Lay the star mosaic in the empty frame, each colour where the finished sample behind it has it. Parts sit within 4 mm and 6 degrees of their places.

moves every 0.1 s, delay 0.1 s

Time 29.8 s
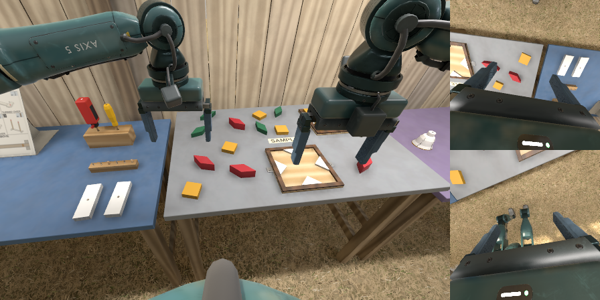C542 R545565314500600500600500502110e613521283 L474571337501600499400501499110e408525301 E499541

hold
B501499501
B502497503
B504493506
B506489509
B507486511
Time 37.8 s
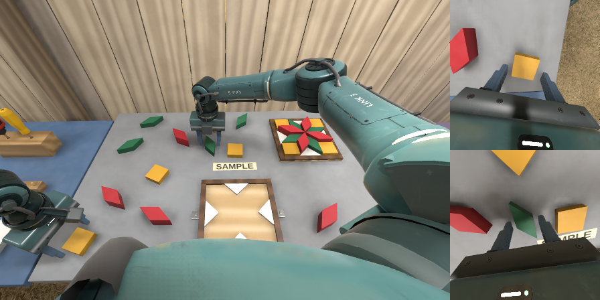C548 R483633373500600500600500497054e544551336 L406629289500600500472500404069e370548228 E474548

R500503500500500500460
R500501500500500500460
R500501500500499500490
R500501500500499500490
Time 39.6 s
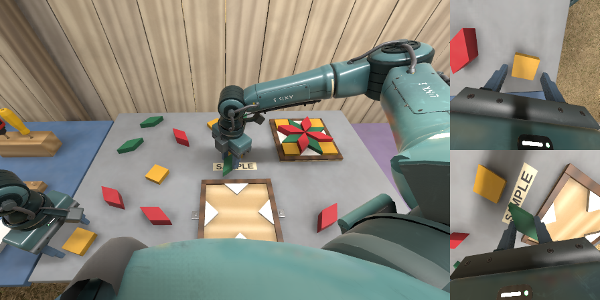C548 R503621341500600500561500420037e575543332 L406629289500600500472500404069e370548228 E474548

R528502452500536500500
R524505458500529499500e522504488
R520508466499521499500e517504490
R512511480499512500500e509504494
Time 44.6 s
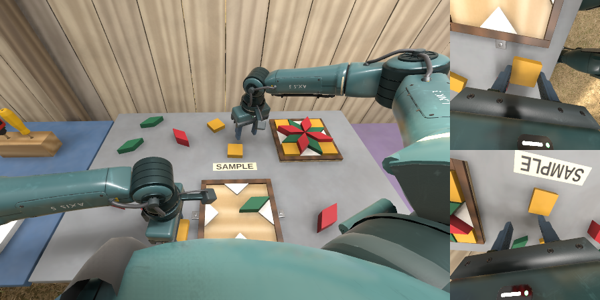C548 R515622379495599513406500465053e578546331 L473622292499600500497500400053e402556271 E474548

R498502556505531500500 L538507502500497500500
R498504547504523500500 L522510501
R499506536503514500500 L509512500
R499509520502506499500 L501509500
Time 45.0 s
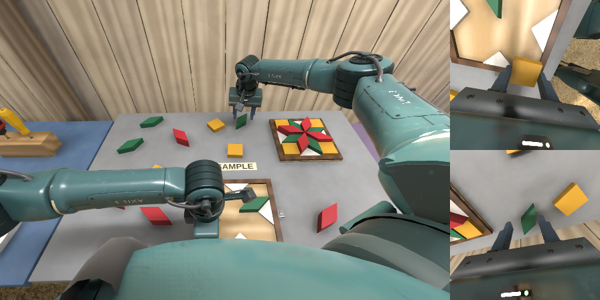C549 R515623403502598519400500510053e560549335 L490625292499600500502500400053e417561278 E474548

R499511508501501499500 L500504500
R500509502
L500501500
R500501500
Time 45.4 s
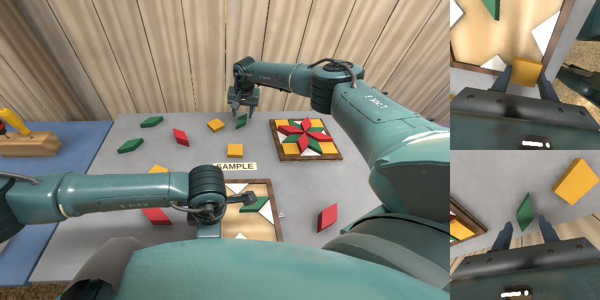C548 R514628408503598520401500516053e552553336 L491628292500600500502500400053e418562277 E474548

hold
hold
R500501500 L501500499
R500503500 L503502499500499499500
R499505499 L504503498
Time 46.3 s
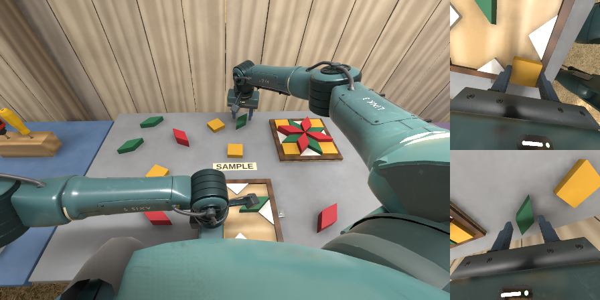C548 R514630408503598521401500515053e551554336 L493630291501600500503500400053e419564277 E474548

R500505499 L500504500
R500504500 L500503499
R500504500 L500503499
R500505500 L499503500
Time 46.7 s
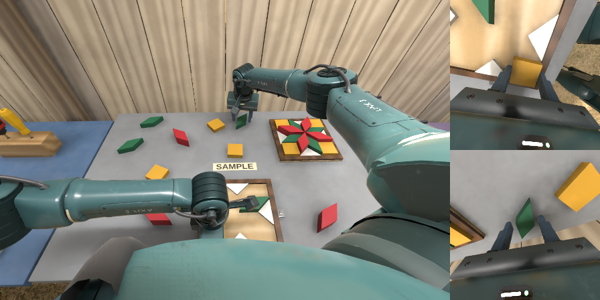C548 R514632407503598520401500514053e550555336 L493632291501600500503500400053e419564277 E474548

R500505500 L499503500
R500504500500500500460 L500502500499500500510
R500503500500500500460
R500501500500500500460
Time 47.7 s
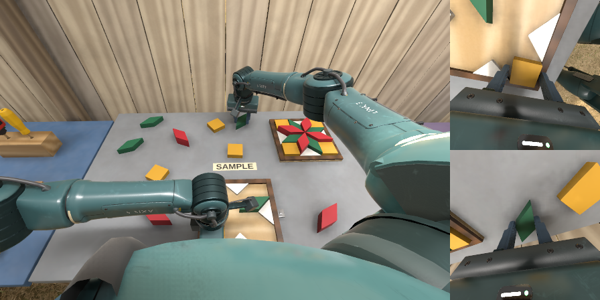C548 R514635407503598520401500514037e549557335 L492633291501600499503499400063e419565277 E474548

R499480496500499500500 L498483502
R498471486500494500500 L489481510501502500500
R497469472500488500500 L480483520500505500506
R495477457500485500500e545479494 L471488530500508500500
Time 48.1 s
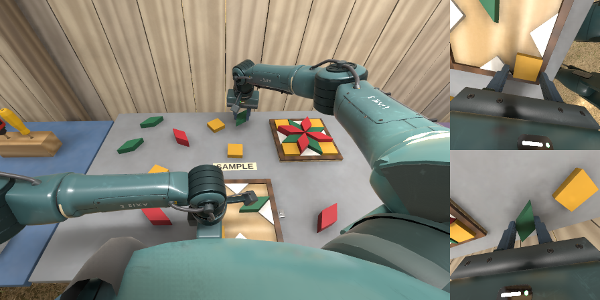C548 R513627405502598520401500510037e556552336 L490627293501600500501500400063e417562277 E474548

R493488447499482500500e541484491 L464494537500510500500
R491496440499480500500 L461497541500511500500
R490499437499480500500 L458499543500512501500
R490501435499480500500 L458500543500512501500
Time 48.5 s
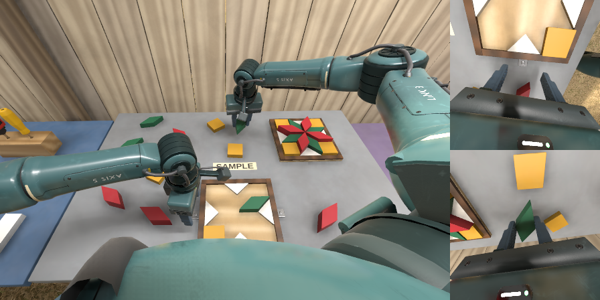C548 R511619383497598521401500484037e574544332 L475623309501600500487500401069e409556275 E474548

R491501435499479500500 L458499543500512500500
R491502435499479500500 L458500544500513500500
R491502436499479500500e507498496 L459501542501512501500
R491502436499479500500 L465503536501510501500
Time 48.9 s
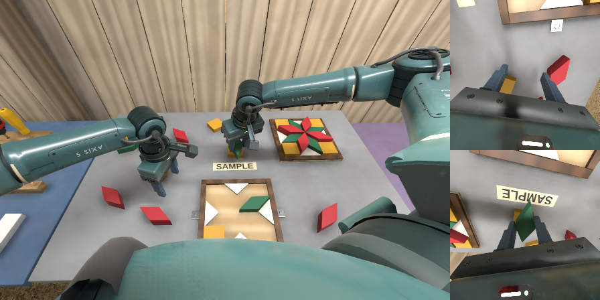C548 R507619355490598519411500454037e583544329 L457623328501600499469499405069e406553274 E474548

R490502437500480500500 L473506528501507500500
R492504445500484500500 L484510517500504500500
R494506457499489500500 L493512507
R496510472499494500500 L499509503
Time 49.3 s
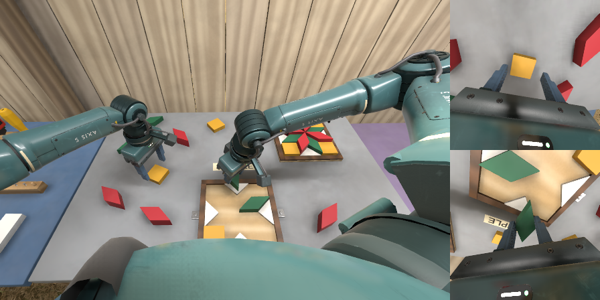C548 R503620328485598516428500431037e583545328 L444626340501600500459500409069e409554276 E474548

R499512488 L500504501
R500510496
R500505499
hold
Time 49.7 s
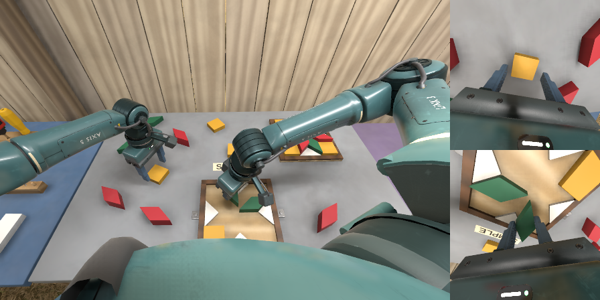C548 R502625320485598514432500427037e581549329 L444629341500600500459500409069e410555276 E474548

R500501501
hold
R500500500
hold
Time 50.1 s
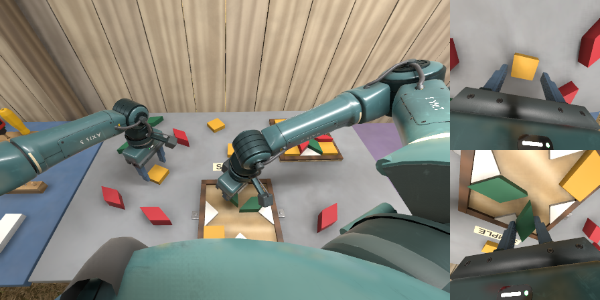C548 R502625320485598514432500427037e581549329 L444629341500600500459500409069e410555276 E474548

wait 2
R500501499 L500502500
R501502498 L500504500
R501503498 L500505501
R500504499 L500505501
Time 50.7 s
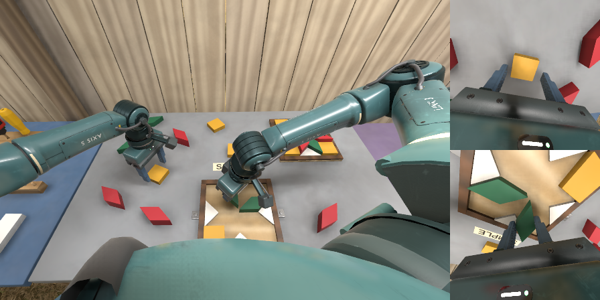C548 R502626319485598514432500427037e581549329 L444630341500600500459500409069e411556276 E474548

R500505500 L500505501
R500506500 L500505501
R500505500501500500500 L500505500
R500505500 L500505500
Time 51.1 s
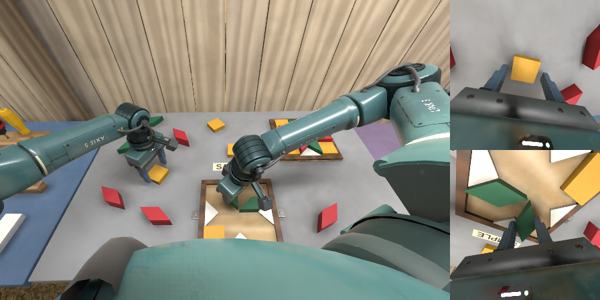C548 R502628319485598514431500427037e580550329 L444632341500600500459500409069e412557276 E474548

R500505501e497500501 L500504500
R500506501e497500501 L500504500
R500505500 L499505500
R501505500 L500505500500500500460
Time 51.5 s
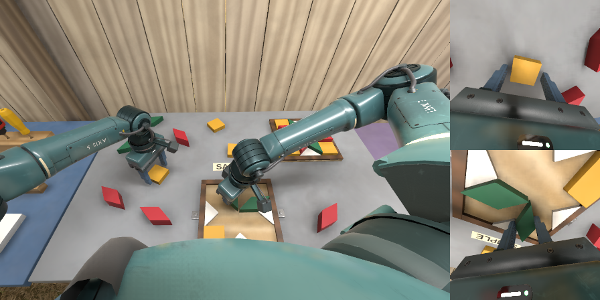C548 R502630319485598515431500427037e580551329 L444634341500600500459500409069e412558276 E474548

R501504500 L500504500500500500460
R500502501500500500510 L500502500500500500460
hold
hold
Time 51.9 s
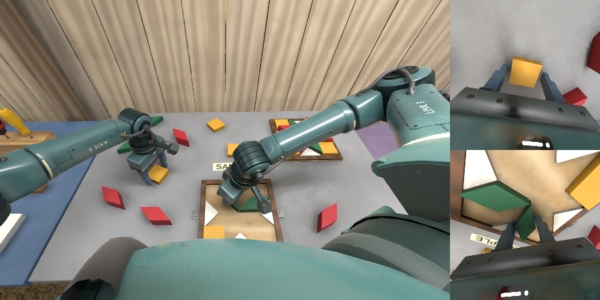C548 R502632320485598515432500427047e580552329 L444636341500600500459500409067e413559276 E474548

R500500500 L500500501500500500460
L500500501500500500490
L500500500500500500490
L500500500500500500490
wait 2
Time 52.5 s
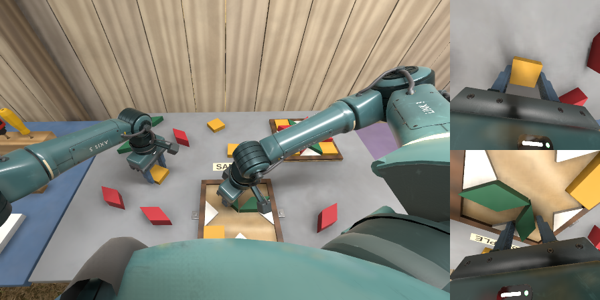C548 R502632320485598515432500427047e579552329 L444636342500600500459500409053e413559276 E474548

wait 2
R500490500 L500492500
R502479500 L502482499500499500500
R511470502498500498500 L510473495500495500500
R523467506497500496500 L520470492500492500500
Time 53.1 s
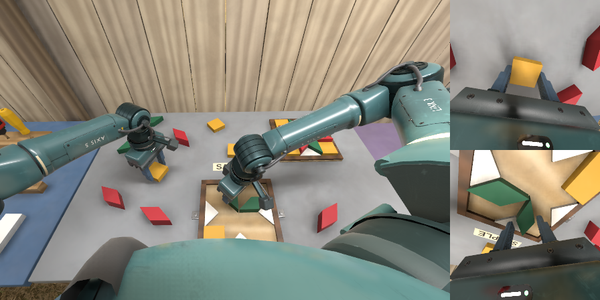C548 R503626320485598514432500427047e581550329 L444630341500600500460500408053e412557276 E474548

R540474510495500496500 L535475487500489500500
R555485511494500495500 L548484483500487500500
R562493510494500495500 L554493481500486500500
R563498507495500494500 L554498481499486499500
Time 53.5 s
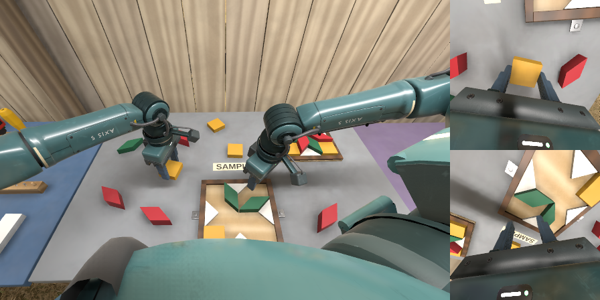C548 R523616324492599507432500427047e598542319 L462621335500600500477500403053e413552278 E474548

R558500503495500495500 L553502480499486499500
R549501500496500496500 L551503482500487500500
R535501499498500497500 L542505485500490500500
R522500499499500498500 L532507488500493499500
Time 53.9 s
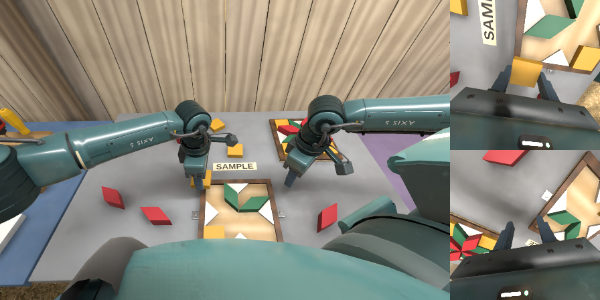C548 R547616326499600501431500427047e614541299 L485621327500600499497499400053e424554282 E474548

R510500500 L517510494500496499500
L506511498
L501508500
L501504500
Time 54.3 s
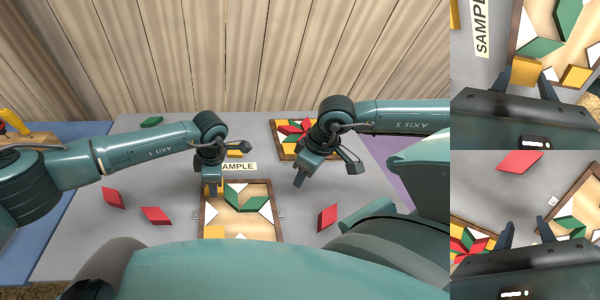C548 R551616326500600500431500427047e617540294 L491626324501600499502499400053e430556282 E474548

hold
L500501500
R500500500
hold
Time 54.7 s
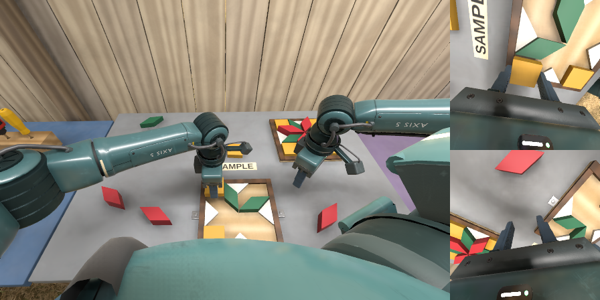C548 R551616326500600500431500427047e617540295 L491626324501600499502499400053e430557282 E474548

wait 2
L500501501501500500500
L500503501
L500505500
L500506500
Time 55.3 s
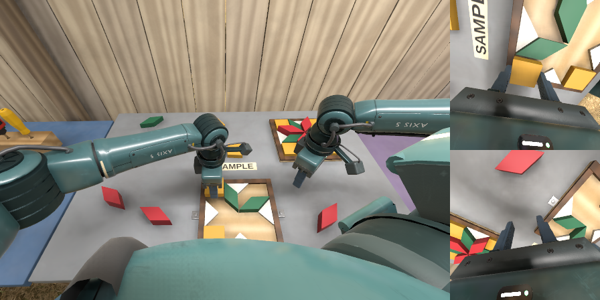C548 R551616326500600500431500427047e617540295 L491627325501600500502500400053e430557282 E474548

L500506500
L500505500
L500505500
L501505500
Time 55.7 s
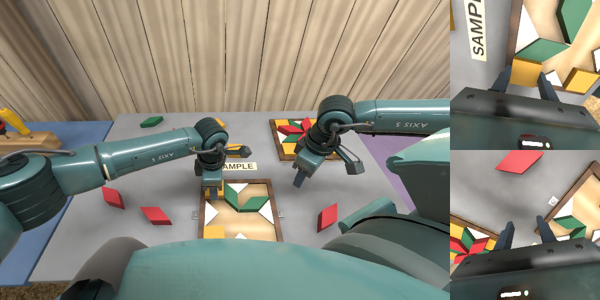C548 R551616326500600500431500427047e617540295 L491630325501600500502500400053e430559282 E474548

L501505500
L500505501
L500506501
L500505500
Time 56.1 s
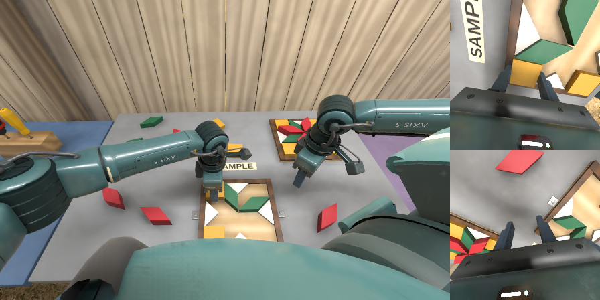C548 R551616326500600500431500427047e617540295 L492632325501600500502500400053e431560282 E474548

hold
L499501500500500500510
hold
L500500500
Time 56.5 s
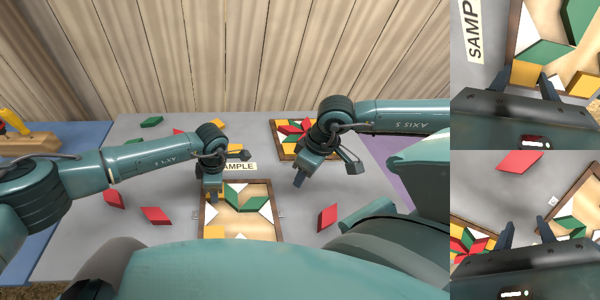C548 R551616326500600500431500427047e617540295 L491633325501600500502500400062e431560282 E474548

hold
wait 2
L500492500
R499500501500500500522 L499483500
R494501507 L492476499
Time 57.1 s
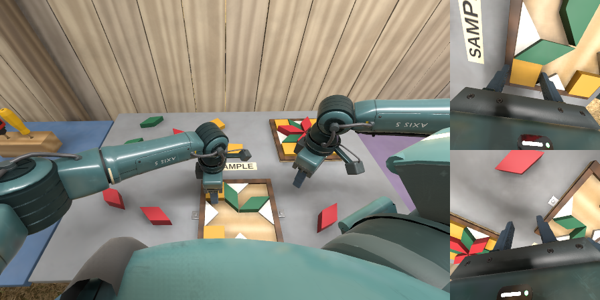C548 R551616326500600500431500427047e617540295 L492632325501600500502500400063e431560282 E474548

R487502516 L482474499500502500500
R477503529501501501500 L466479498500504501500
R468503540502503502500e473500540 L452486496499505501490
R462504546503504503500e466498543 L445493495499506500500
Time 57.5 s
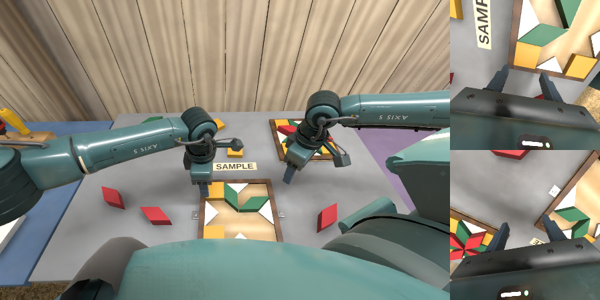C548 R545617333499600501431500428069e612541303 L483622324501600501499501400063e422554281 E474548

R460504550504504503500 L443498495500506500500
R459504551504503503500 L442500496500506500500
R459504550504504503500 L441500496499507500500
R459505550504504503500 L441500495499507501500
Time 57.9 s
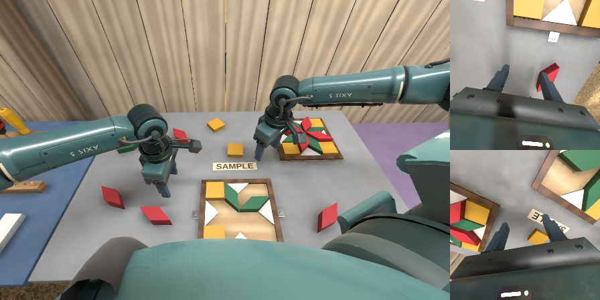C548 R527618354495600505427500432069e595541321 L458619322501600501490501401063e402551272 E474548

R459505550504504503500 L443500495500506501500
R459505551504504503500e453505521 L444501496500506500500
R459504551504503503500e449506518 L446502496500506500500
R460505551504503503500e446510514 L455504497500504501500
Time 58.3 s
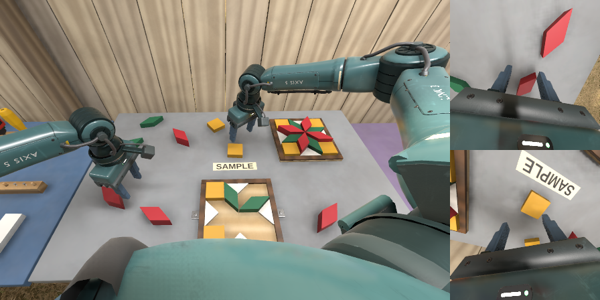C548 R509621376491599510423500436069e575543332 L432620320500600500480500402053e388549260 E474548

R461506549504504503500 L467507498500502501500
R467508542504503502500 L481509499
R475509533503501502500 L493510499
R486512520502501501500 L499508499
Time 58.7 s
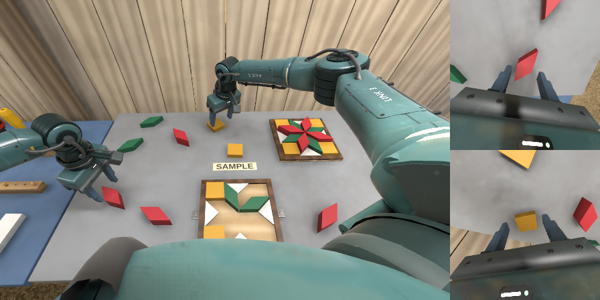C549 R492623397488598515420500440069e550549337 L417623319500600501475500403053e383549254 E474548

R495513509 L500504500
R499509503
R500504501
hold
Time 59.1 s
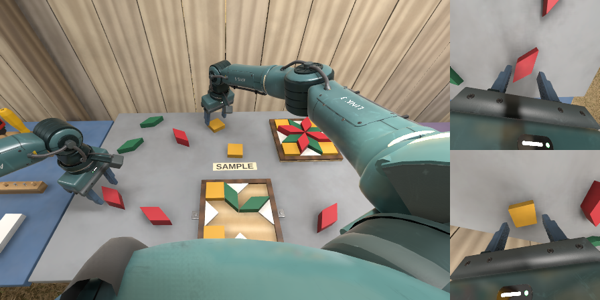C548 R487628402488598517419500441069e539553335 L416625319500600500476500403053e383550254 E474548

R501501500
hold
hold
R501506500
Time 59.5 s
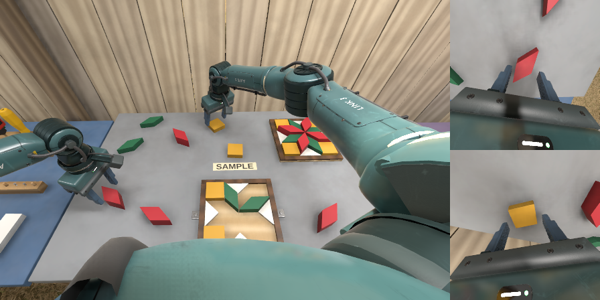C548 R487628402488598517419500441069e539553335 L416625319499600500476500403053e383550254 E474548

R501512501501499500500
R501514501
R501512500500500500460
R500508500500500500460
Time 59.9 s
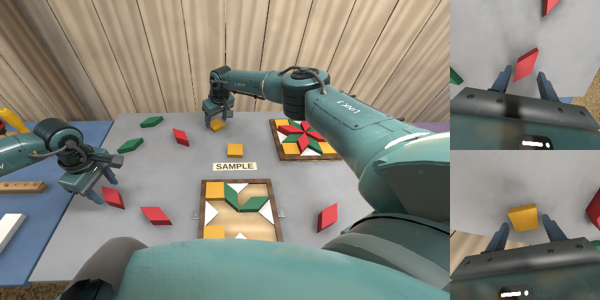C548 R488633402487598518420501440069e537556335 L416625319499600500476500403053e383550254 E474548

R499503500500500500460
R500500500500500500460
R500500500500500500490
R500500500500500500490
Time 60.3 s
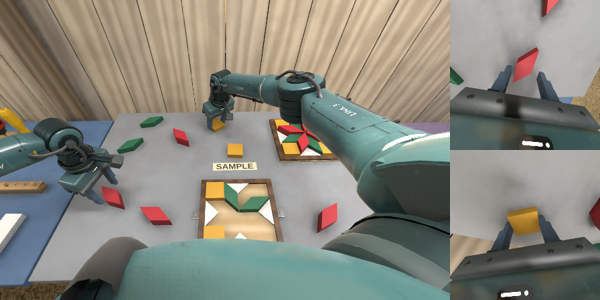C548 R488635402487598518420500440053e536557334 L416625319499600500476500403053e383550254 E474548

R500500500500500500490
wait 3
R500492499
R501482498500497500500
R504473491500487500500
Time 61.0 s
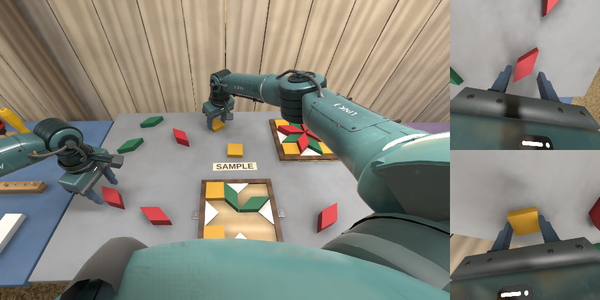C549 R488633402488598518420500440053e537556335 L416625319500600500476500403053e383550254 E474548

R507471481499476500500
R511477473499469500500
R513485468499466500500
R514492465499465500500
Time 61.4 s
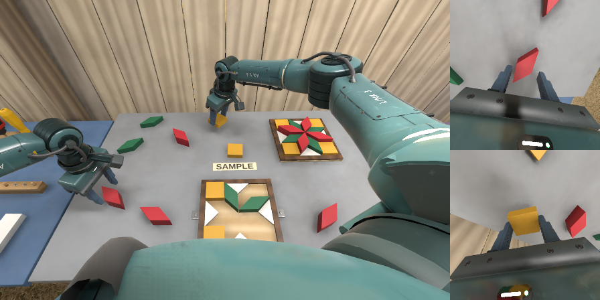C548 R491622395483598513443501418053e552549337 L416625319500600500476500403053e383551254 E474548

R515496463500465500500
R516499463500464500500
R516500463499464500500
R516501463499465500500e523497493
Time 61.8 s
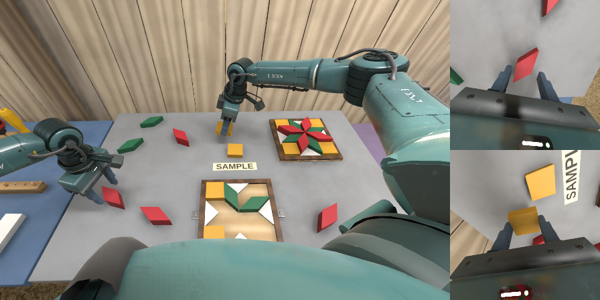C548 R498619379479598503493501400053e568547334 L416625319500600500476500403053e383550254 E474548

R516501463499465500500e521494493
R516500463499465500500e520498492
R517500463500465499500e520499491
R517501464500465499500e517498492
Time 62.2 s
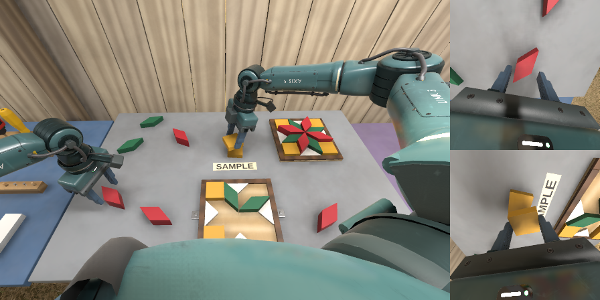C548 R505619363481598491545501411053e578546331 L416625319500600500476500403053e383550254 E474548

R517500464500465500500e516498492
R517500465499465500500e515499492
R517500465499465500500e512499493
R518502464500465500500e513499492
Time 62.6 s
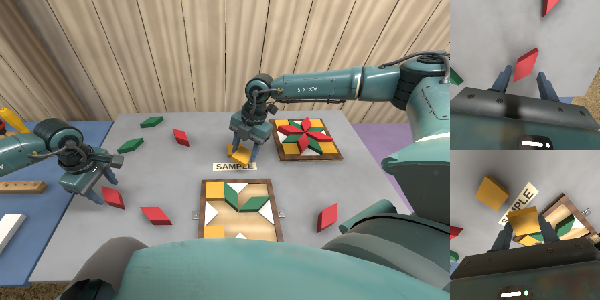C548 R513620347488598483585501447053e586545327 L416625319500600500476500403053e383551254 E474548

R518502466500467500500e511498493
R517504467500473500500
R514506472500480500500
R509510481499489500500
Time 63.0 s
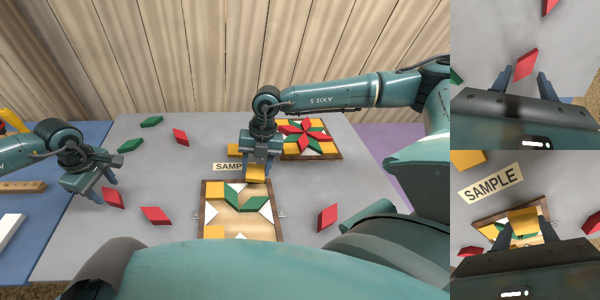C548 R521620332497598480600501493053e592544323 L416625319499600500476500403053e383550254 E474548

R504512492
R501508499
R500504500
hold
